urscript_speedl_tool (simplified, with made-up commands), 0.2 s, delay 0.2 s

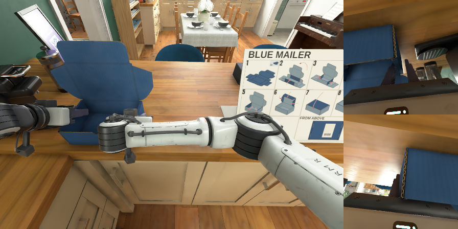R -120 405 395, 2 59 80, -100 0 3, 9. L -352 379 392, 2 64 77, -100 0 3, 30. Base. Head 0 45. Camera 426, 0 71 71, 100 0 0

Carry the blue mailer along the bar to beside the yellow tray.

right: speedl(in_tool([-0.004, -0.001, -0.003, 0.00, 0.00, 0.00]), a=5)
right: rq_move(255)
left: speedl(in_tool([-0.043, -0.005, -0.182, 0.13, 0.40, 0.35]), a=5)
left: rq_move(154)
set_base([0.000, 0.000, 0.00])
set_head([0.00, 0.00])
